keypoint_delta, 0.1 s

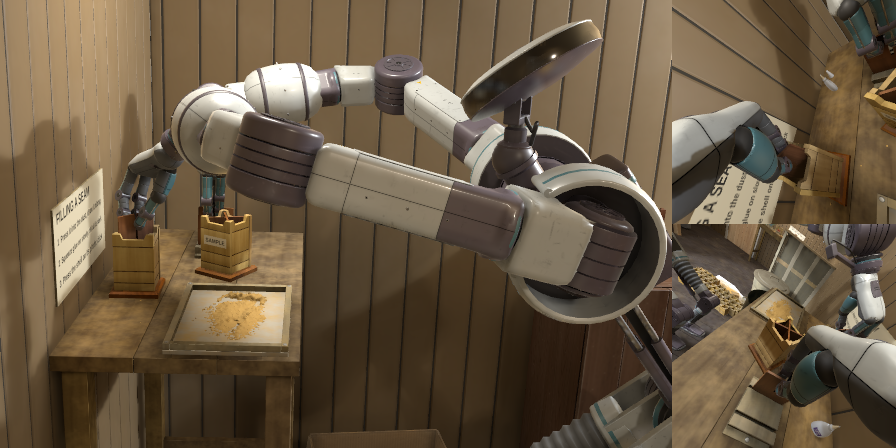R -254 487 1817, 0 100 0, 3 0 -100, 0, tips 21 48 153, 29 65 155, 7 67 153. L -375 446 1575, -27 94 -21, 74 6 -67, 0, tips 21 -48 153, 30 -66 155, 6 -67 154. Base. Camera 1444, 1 27 96, 100 -4 0

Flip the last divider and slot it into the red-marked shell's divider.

R500501500500499500500499500t504533484i499475488m500492496 L500511500503500497497500503t506467485i499522489m501509495 B500500500
